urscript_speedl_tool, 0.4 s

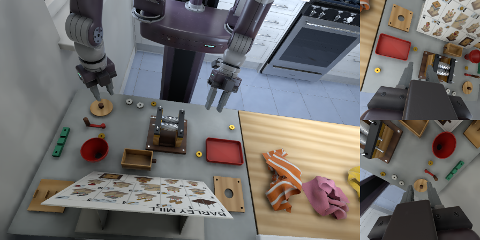R -187 496 414, 0 100 0, -74 0 -67, 36. L 199 496 400, -15 87 -48, -98 -18 0, 36. Base. Camera 716, 12 83 55, 99 -15 0

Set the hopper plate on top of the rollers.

speedl(in_tool([-0.003, -0.003, -0.002, 0.00, 0.01, 0.00]), a=5) # right
rq_move(157) # right
speedl(in_tool([-0.002, 0.001, -0.003, 0.00, 0.01, 0.00]), a=5) # left
rq_move(157) # left
set_base([0.102, 0.005, -0.001])
